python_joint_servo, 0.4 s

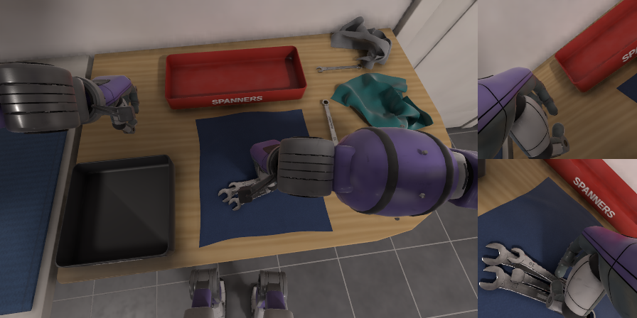R joints 70 40 -83 134 22 -88 72, 326 -54 7, -20 -6 -98, 94 26 -21, 1, tips 18 34 107, 19 56 108, 6 45 63, -11 43 56. L joints 120 67 -119 135 30 -65 90, 431 215 87, 0 0 -100, -100 -5 0, 6, tips 18 -32 107, 18 -62 108, 6 -44 74, -10 -40 66. Torso joints 390. Base. Head 0 66. Camera 159 0 496, 41 0 -91, 0 -100 0
right.servo_j([1.228, 0.706, -1.457, 2.336, 0.376, -1.539, 1.261])
right.gripper.move(0.001)
right.move_thumb(0.018, 0.034, 0.107)
right.move_index(0.019, 0.056, 0.108)
right.move_middle(0.006, 0.045, 0.063)
right.move_ring(-0.011, 0.043, 0.056)
left.servo_j([2.089, 1.174, -2.071, 2.364, 0.517, -1.143, 1.572])
left.gripper.move(0.006)
left.move_thumb(0.018, -0.032, 0.107)
left.move_index(0.018, -0.062, 0.108)
left.move_middle(0.006, -0.044, 0.074)
left.move_ring(-0.010, -0.040, 0.066)
torso.move(0.390)
base.move(0.000, 0.000, 0.000)
head.move(-0.001, 1.153)

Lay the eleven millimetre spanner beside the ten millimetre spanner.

right.gripper.move(0.008)
right.move_thumb(0.018, 0.031, 0.106)
right.move_index(0.018, 0.063, 0.108)
right.move_middle(0.006, 0.044, 0.068)
right.move_ring(-0.010, 0.041, 0.060)
left.move_index(0.018, -0.062, 0.107)
left.move_ring(-0.010, -0.041, 0.066)
head.move(-0.001, 1.150)
